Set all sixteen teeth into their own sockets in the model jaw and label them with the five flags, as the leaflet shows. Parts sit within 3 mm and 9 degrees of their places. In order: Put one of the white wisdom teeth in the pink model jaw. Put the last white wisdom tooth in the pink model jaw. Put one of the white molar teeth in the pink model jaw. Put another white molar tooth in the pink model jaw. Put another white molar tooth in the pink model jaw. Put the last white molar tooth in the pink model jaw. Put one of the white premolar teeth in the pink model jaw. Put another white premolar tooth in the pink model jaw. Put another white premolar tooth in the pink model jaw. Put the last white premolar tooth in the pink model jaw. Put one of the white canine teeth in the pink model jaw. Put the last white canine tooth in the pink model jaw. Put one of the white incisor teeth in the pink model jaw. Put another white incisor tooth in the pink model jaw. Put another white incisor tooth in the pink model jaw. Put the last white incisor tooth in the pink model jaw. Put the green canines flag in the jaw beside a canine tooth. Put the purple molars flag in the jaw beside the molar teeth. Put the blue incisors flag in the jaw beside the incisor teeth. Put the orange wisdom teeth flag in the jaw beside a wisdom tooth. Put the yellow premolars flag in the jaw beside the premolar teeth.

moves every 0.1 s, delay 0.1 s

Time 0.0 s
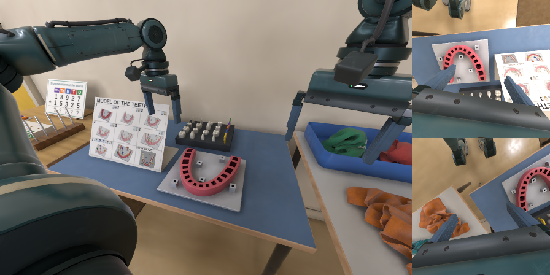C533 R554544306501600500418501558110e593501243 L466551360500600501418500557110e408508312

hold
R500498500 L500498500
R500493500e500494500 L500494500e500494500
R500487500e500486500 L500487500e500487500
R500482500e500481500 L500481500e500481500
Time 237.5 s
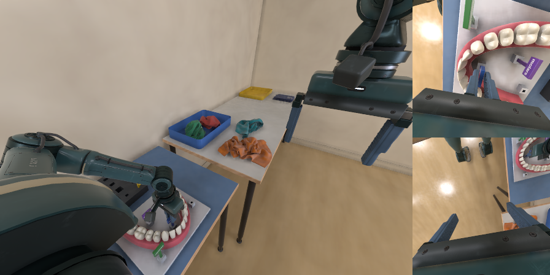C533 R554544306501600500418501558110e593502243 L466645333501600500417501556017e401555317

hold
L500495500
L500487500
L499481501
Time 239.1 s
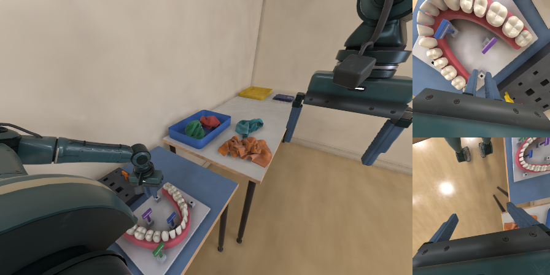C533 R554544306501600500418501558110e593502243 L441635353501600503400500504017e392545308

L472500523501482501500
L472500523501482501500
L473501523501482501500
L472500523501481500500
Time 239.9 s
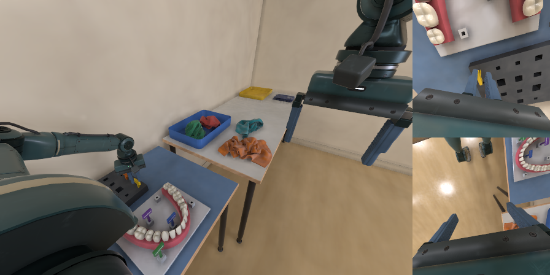C533 R554544306501600500418501558110e593502243 L417636373497600505413500450017e392545308

L471500523501482501500
L472500523501482501500
L472500523501482501500
L474500521501483501500
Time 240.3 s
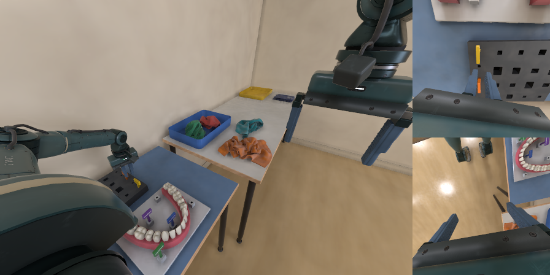C533 R554544306501600500418501558110e593502243 L404635383495600505430500428017e395549312

L476500520501484501500
L481500516500488501500
L487500511
L492500507501499501500
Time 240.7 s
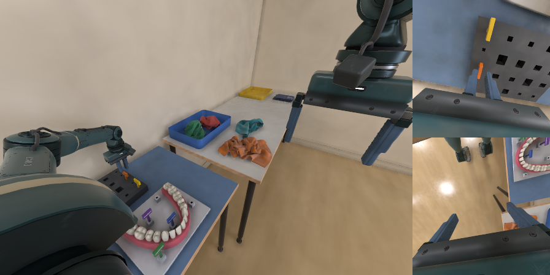C533 R554544306501600500418501558110e593502243 L394636390493600504447500415017e401554318

L496500504e503498503
L498500502
hold
hold
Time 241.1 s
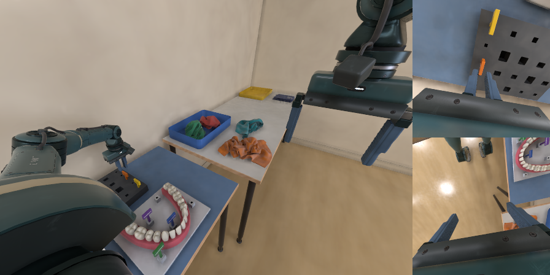C533 R554544306501600500418501558110e593502243 L393636392493600505447500415017e403555319

hold
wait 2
L499508500500500500506
L499516500
L500520500
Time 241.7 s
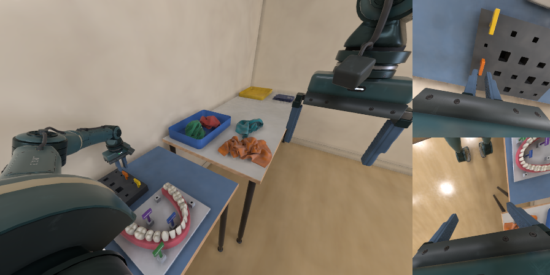C533 R554544306501600500418501558110e593502243 L392637392493600505447500415022e403555320

L500519500
L500516499
L500512500
L500506500
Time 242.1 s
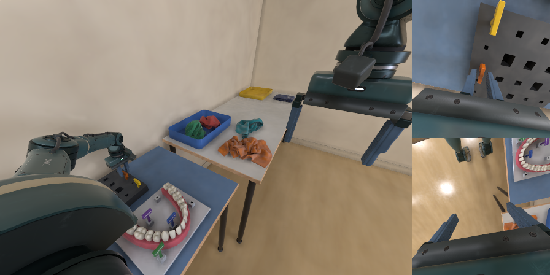C533 R554544306501600500418501558110e593502243 L392645392493600504447500415023e406559321

L500502500
hold
hold
L500500500500500500483
hold
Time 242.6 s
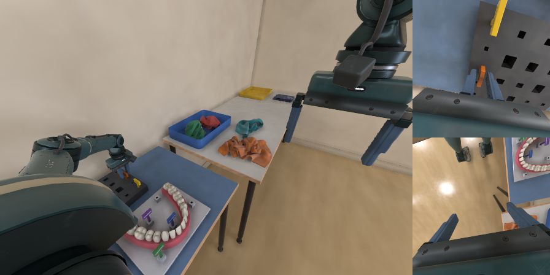C533 R554544306501600500418501558110e593502243 L392647392493600505447500415023e407560322

hold
hold
hold
hold
L500495500
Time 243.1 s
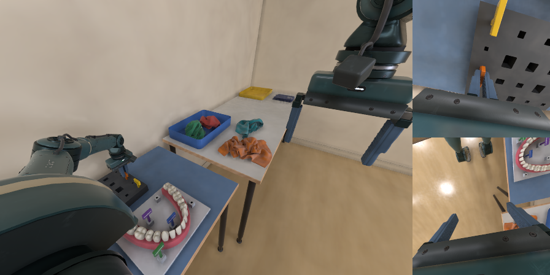C533 R554544306501600500418501558110e593502243 L392647392493600505447500415007e407560322

L500487500
L500478500
L500471500500501500500
L501469500500505500500
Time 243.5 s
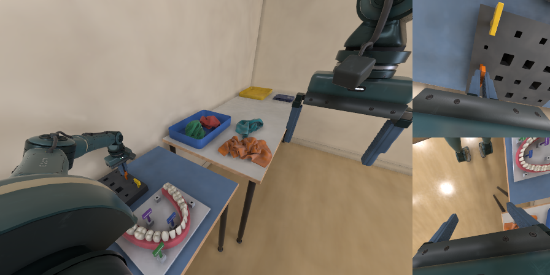C533 R554544306501600500418501558110e593502243 L392641392493600505447500415007e405557320

L503471499499512500500
L507474497499516500500
L511476495500517500500
L515480492500518499500
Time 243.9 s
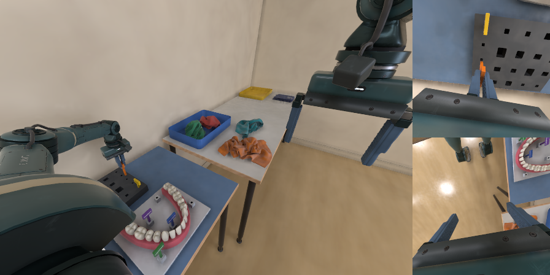C533 R554544306501600500418501558110e593502243 L394629391493600505434499424007e400552317

L518485490500518499500
L521491489500518500500
L524495489500517500500
L524497488499517500500
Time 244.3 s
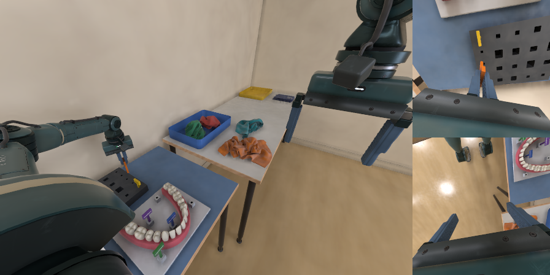C533 R554544306501600500418501558110e593502243 L402622387495600507416500445007e395547311

L524499487499518499500
L524500487500518499500
L524500488500517500500
L524500488500517500500
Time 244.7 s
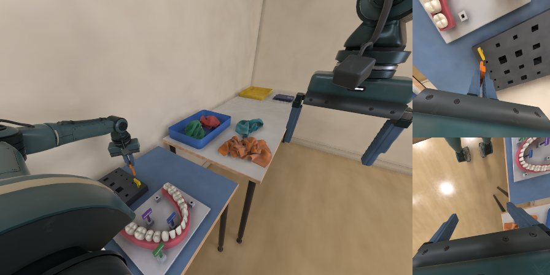C533 R554544306501600500418501558110e593502243 L412621382497600508405500470007e393545308

L524501487499518500500
L524501487499518499500
L524500487500518499500
L524500488500517500500
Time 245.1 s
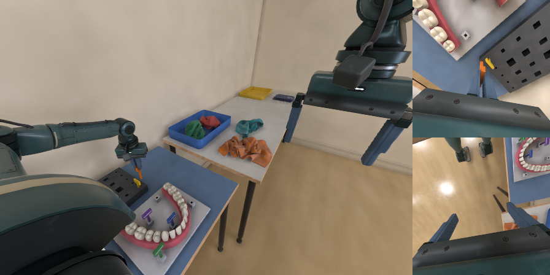C533 R554544306501600500418501558110e593502243 L423621376499600508400500496007e392544307

L524500488500517500500
L524502488500518499500
L523505488500518499500
L521510489500517500500
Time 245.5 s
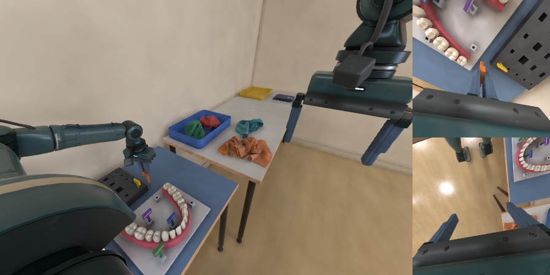C533 R554544306501600500418501558110e593502243 L434621371502600508403500523007e392544307

L517517491499517500500
L512521494499516500500
L506521497500515500500
L503519498500511500500
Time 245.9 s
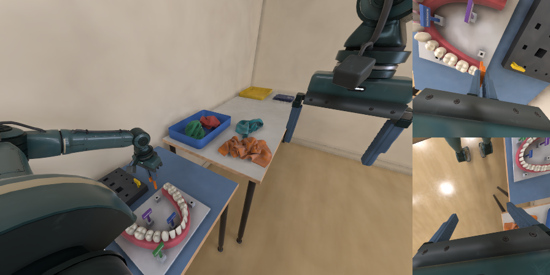C533 R554544306501600500418501558110e593502243 L441628367504600507412500547007e394546310

L500514499500505500500
L500509500
L500506500
hold
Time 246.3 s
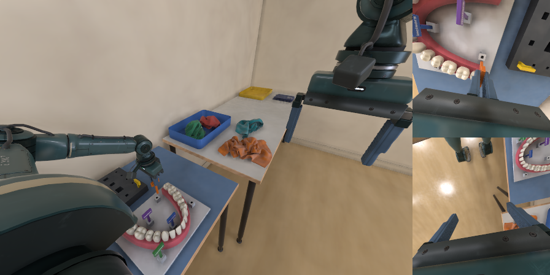C533 R554544306501600500418501558110e593502243 L442634367504600507417500556007e395548312

hold
L500500500
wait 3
L498502497
L496504494
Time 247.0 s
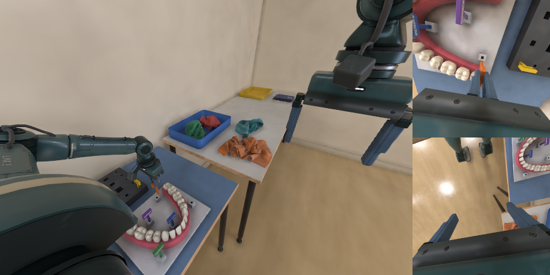C533 R554544306501600500418501558110e593502243 L442635367504600507417500556007e395548312

L496505495
L498506497
L499507499
L500508500
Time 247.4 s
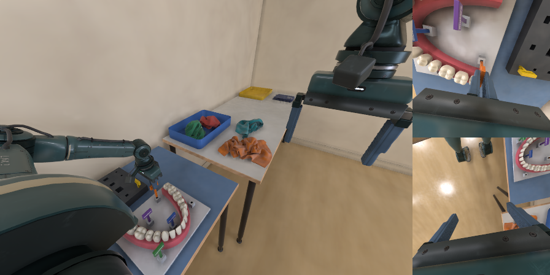C533 R554544306501600500418501558110e593502243 L440638365504600507417500556007e394548311

L500507500
L500506500
L500504500
hold
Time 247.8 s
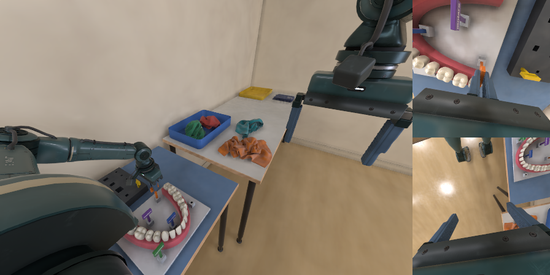C533 R554544306501600500418501558110e593502243 L441641365504600507417500556007e395549312

hold
hold
L500504500
L500509500
L500511500
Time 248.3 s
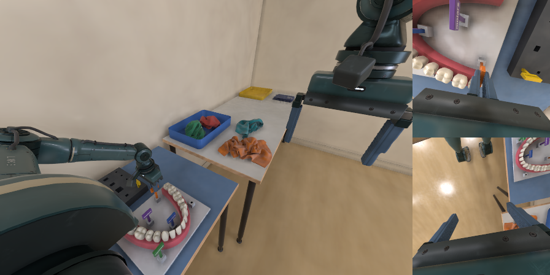C533 R554544306501600500418501558110e593502243 L441642365504600507417500556007e395549312

L500509500
L500505500
hold
hold
L500501500500500500510
